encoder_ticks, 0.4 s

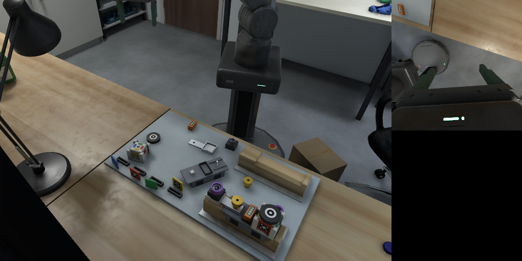R joints 61 24 88 0 68 -61, 220 -420 1040, 0 0 -100, 0 -100 0, 110. Torso joints 453. Base. Camera 1187 1 1425, -74 -15 -66, -22 98 2
2738,2321,3052,2048,2819,1358,110,453,0,0,2048

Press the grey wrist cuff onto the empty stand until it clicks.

2712,2319,3068,2048,2805,1407,72,453,0,0,2048
